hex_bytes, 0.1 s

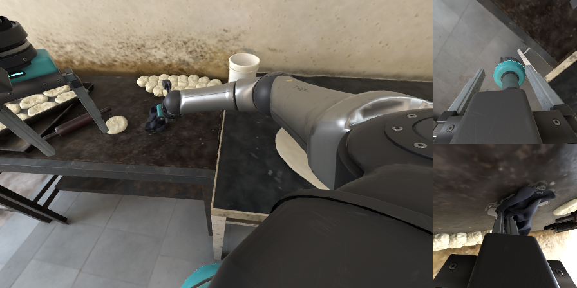R -210 460 538, -42 71 56, -90 -26 -35, 4. L -257 232 217, 0 100 0, 78 0 62, 80. Camera 1258, 0 76 65, 100 0 0

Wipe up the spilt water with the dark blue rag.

8508AE7F6800800800FFF800801800800800800000
